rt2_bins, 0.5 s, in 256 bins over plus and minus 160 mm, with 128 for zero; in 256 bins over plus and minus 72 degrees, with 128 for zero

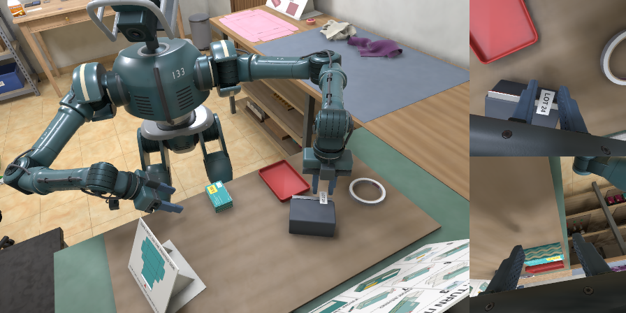R 410 -18 52, -15 65 -75, -98 -22 0, 66. L 509 372 79, 0 0 -100, 36 93 0, 28. Base. Camera 1005 97 693, -74 9 -66, 20 98 -9

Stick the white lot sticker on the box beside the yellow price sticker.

0 128 128 128 128 128 128 102 128 128 128 128 128 128 206 128 128 128
